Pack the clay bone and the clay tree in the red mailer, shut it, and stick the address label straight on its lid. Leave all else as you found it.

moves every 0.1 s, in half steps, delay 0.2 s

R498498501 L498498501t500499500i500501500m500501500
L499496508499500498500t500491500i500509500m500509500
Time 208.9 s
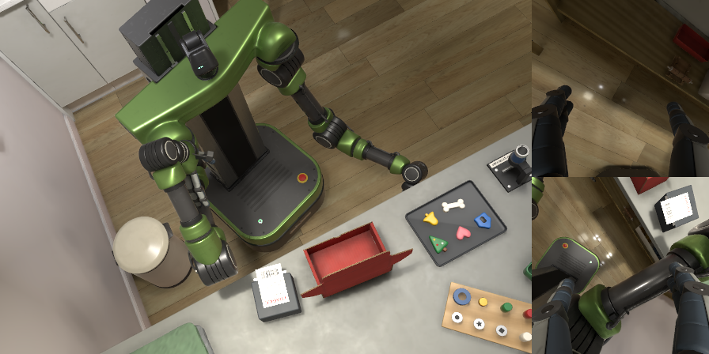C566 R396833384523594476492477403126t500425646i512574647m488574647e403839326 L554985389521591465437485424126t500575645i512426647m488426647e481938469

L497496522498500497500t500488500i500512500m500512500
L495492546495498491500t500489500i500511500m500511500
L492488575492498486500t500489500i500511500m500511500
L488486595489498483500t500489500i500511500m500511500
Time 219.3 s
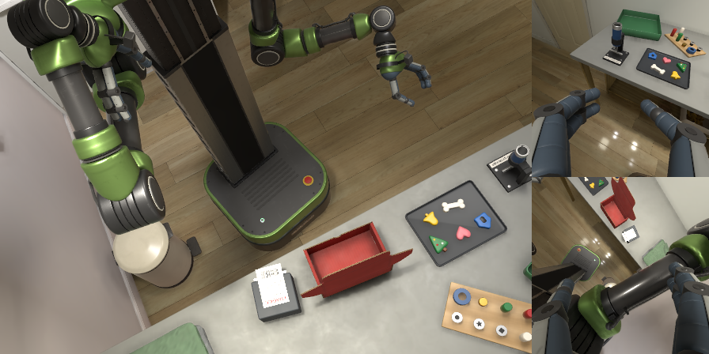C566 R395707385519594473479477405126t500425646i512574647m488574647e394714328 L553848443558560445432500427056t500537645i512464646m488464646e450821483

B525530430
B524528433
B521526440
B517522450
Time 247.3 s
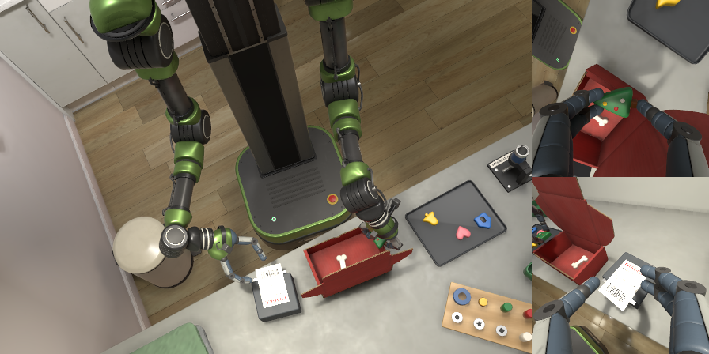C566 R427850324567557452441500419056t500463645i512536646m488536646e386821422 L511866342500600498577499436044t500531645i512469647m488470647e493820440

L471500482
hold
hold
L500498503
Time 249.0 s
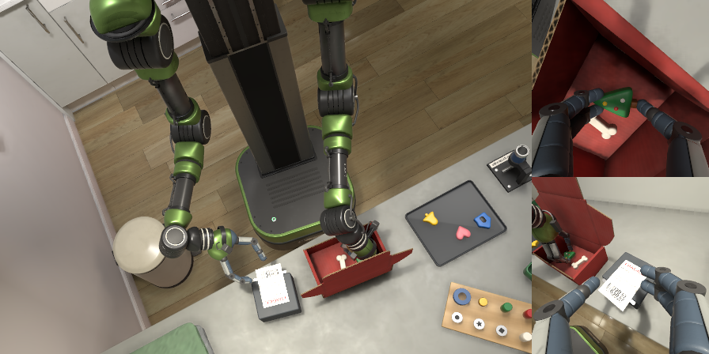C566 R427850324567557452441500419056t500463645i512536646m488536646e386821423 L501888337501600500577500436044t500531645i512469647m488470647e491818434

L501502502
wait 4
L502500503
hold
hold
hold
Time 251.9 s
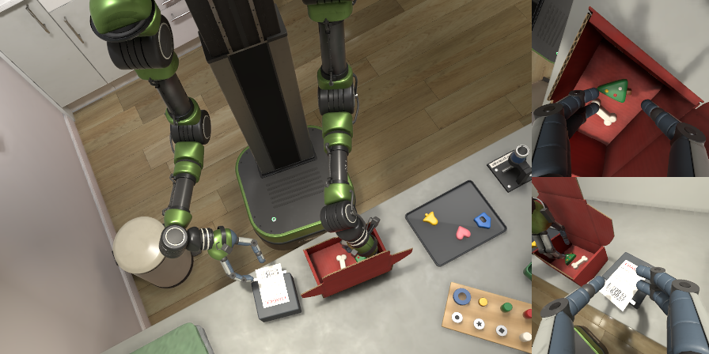C566 R427850324567557452441500419043t500470646i512530647m488530647e386821423 L502875337498600499579501439058t500538646i512463647m488463647e492819435

L521462511494434542500
L521470511496428544500
L523474513497428545500
L523476513498428547500
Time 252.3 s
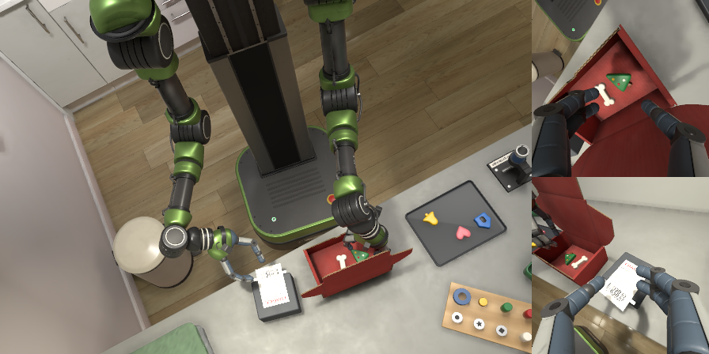C566 R427850324567557452441500419043t500470646i512530647m488530647e386821423 L504866338479597492593518467058t500538646i512463647m488463647e494818435

L524480515498428547500
L524484515499428548500
L524486515501428547500
L524488515502428549500
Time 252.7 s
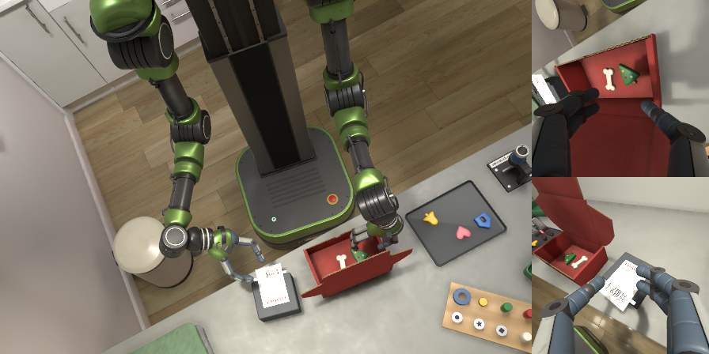C566 R427850324567557452441500419043t500470646i512530647m488530647e386821423 L508862340460588477590543507058t500538646i512463647m488463647e497819436

L524488515502428549500
L524490515502428549500
L524492515504430548500
L524494515505430549500
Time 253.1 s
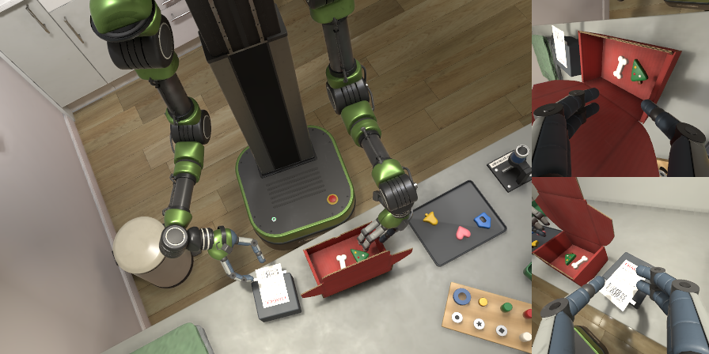C566 R427850324567557452441500419043t500470646i512530647m488530647e386821423 L511859342450575457563566541058t500538646i512463647m488463647e500819439

L523494513505430549500
L524494515506430551500
L523494513506430551500
L523492513506430551500
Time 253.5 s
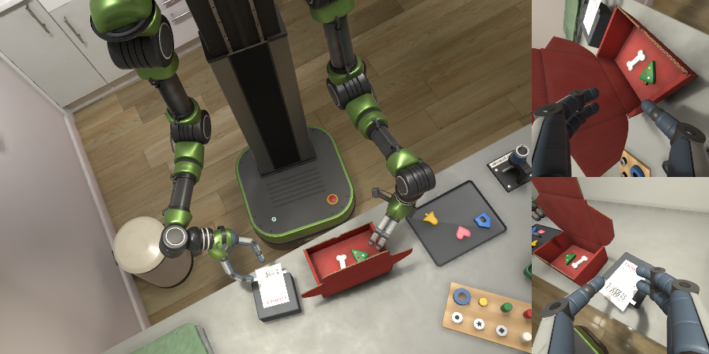C566 R427850324567557452441500419043t500470646i512530647m488530647e386821423 L515858343452562438520577561058t500538646i512463647m488463647e500820445

L523494513509430551500
L524492512509430551500
R501498502 L523492510509432551500
R510500497500506500500 L525490509509432551500
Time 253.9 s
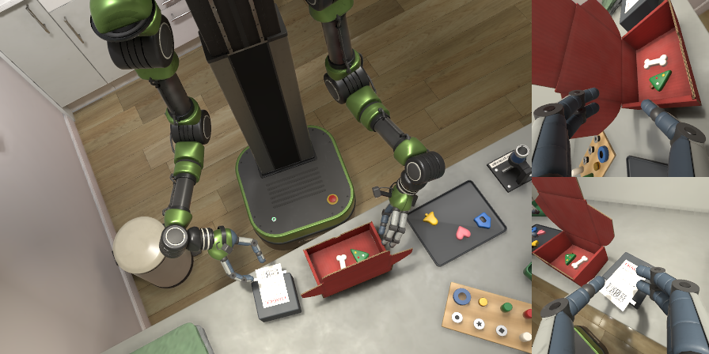C566 R427850324567557452441500419043t500470646i512530647m488530647e386821422 L520857345464552423471573562058t500538646i512463647m488463647e498821450

R527502492500512500500 L525492506510432553500
R555506483500524500500 L526490505511432554500
R580508473500534500500 L525492503511432554500
R598510467500542500500 L527490499510432555500
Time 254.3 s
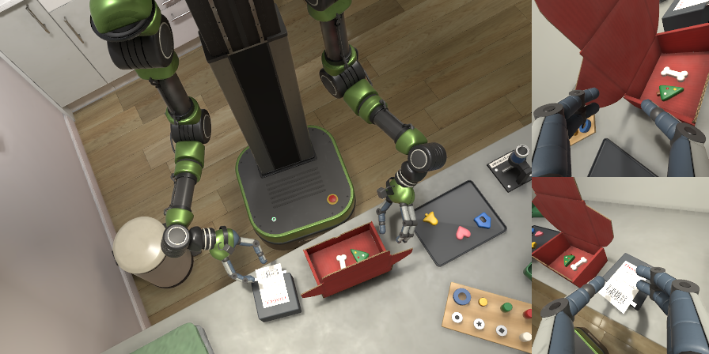C566 R430850323564557449438500422043t500470646i512530647m488530647e386822424 L524855346483549415429554545058t500538646i512463647m488463647e495822455

R603510466500544500500 L527490499510434555500
R586508471499538498500 L528488496510436553500
R565504480499530498500 L525490496509442548500
R537502489 L518492497508454540500
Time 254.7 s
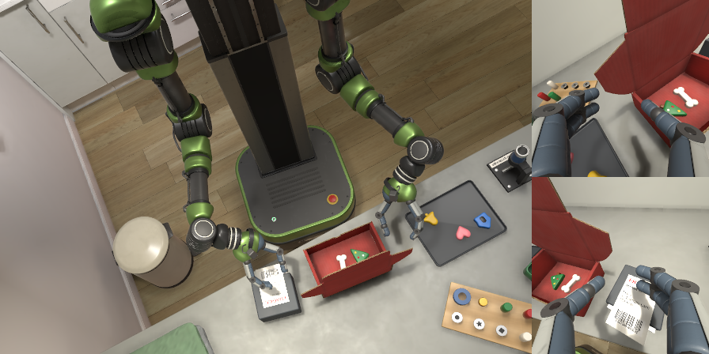C566 R446852316550558436421500438043t500470646i512530647m488530647e387822426 L530854345501552414404524514058t500538646i512463647m488463647e492822459

L513494497505466529500
hold
L503496500500492507500
hold
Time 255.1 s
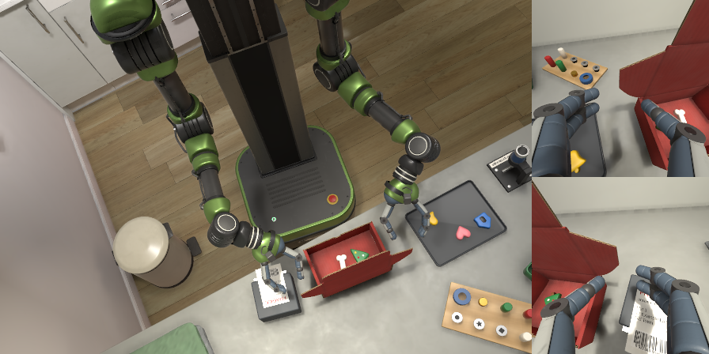C566 R452853314544557431416500446043t500470646i512530647m488530647e387822426 L533853344511557419401502488058t500538646i512463647m488463647e491822460

hold
hold
R502498496500496500500 L499500496500504500500t500496500i500504500m500504500
R504498489500490500500 L500500487500510500500t500495500i500505500m500505500
R511498479500480500500 L503498475500518500500t500494500i500505500m500505500
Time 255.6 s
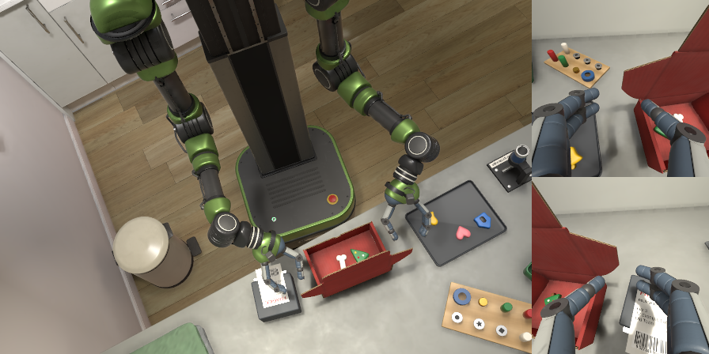C566 R452853314544557431416500446043t500470646i512530647m488530647e387822426 L533853344511557419401500486058t500538646i512463647m488463647e492822460

R517500469500470500500 L506498462500528500500t500495500i500505500m500505500
R524498462500458500500 L506498452500540500500t500496499i500503500m500503499
R528498461500450500500 L502498450500550500500t500491498i500507499m500507499
R535496470500450500500 L492496453500552500500t500499500i500502500m500501500
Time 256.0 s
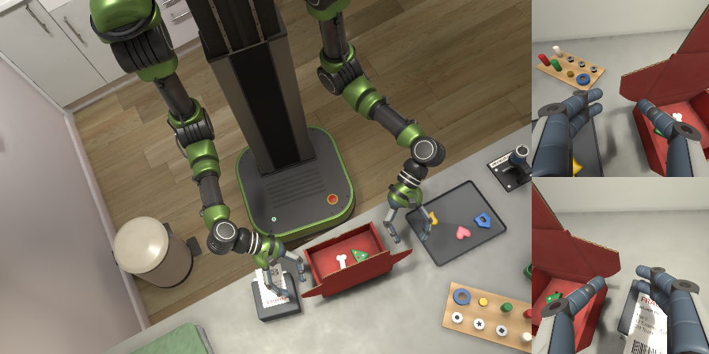C566 R455853310553557437423500436043t500470646i512530647m488530647e390821415 L534853340501557418400500498045t500531646i512469647m488469647e498821451

R543496484500456500500 L478496459500544500500
R546496500 L464496470
R543496513500494500500 L458496482500506500500
R531498521500526500500 L462498496502476499500
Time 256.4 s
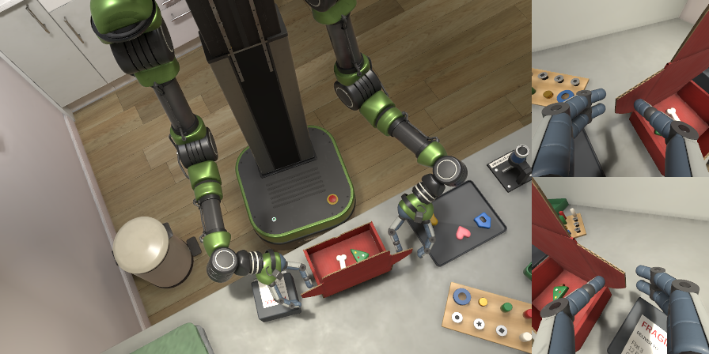C566 R462853306568557454443500418043t500470646i512530647m488530647e393817401 L532853331479557421403500526040t500529646i512472647m488471647e508818439

R520498525498554501500 L468498507502446499500
R509498528498578501500 L472500516502420499500
R503496530498592501500 L475496520499406498500
R502496529499594498500 L477496520499406498500
